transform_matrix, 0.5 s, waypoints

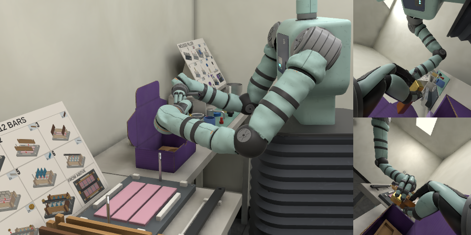R 431 -58 963, -1 65 -76, 16 75 64, 5, tips 13 27 104, 13 52 105, 5 37 56. L 404 -41 958, -6 -79 -62, 33 57 -75, 17, tips 13 -23 104, 18 -52 105, 3 -52 106. Base. Camera 359 1363 1335, 6 -96 -26, -100 -6 -1
right matrix: -0.986 0.164 -0.011 0.431 0.117 0.748 0.653 -0.058 0.115 0.643 -0.757 0.963; gripper: 0.005; thumb: 0.013 0.027 0.104; index: 0.013 0.052 0.105; middle: 0.005 0.037 0.056
left matrix: -0.941 0.332 -0.058 0.404 0.249 0.567 -0.786 -0.041 -0.228 -0.754 -0.616 0.958; gripper: 0.017; thumb: 0.013 -0.023 0.104; index: 0.018 -0.052 0.105; middle: 0.003 -0.052 0.106
base: 0.000 0.000 0.000

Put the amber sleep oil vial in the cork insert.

right matrix: -0.987 0.163 -0.011 0.431 0.116 0.748 0.653 -0.058 0.115 0.643 -0.757 0.963; gripper: 0.000; thumb: 0.014 0.041 0.099; index: 0.016 0.036 0.100; middle: 0.005 0.038 0.053
left matrix: -0.941 0.332 -0.058 0.404 0.248 0.567 -0.785 -0.041 -0.228 -0.754 -0.616 0.958; gripper: 0.026; thumb: 0.013 -0.017 0.105; index: 0.018 -0.058 0.106; middle: 0.003 -0.057 0.106
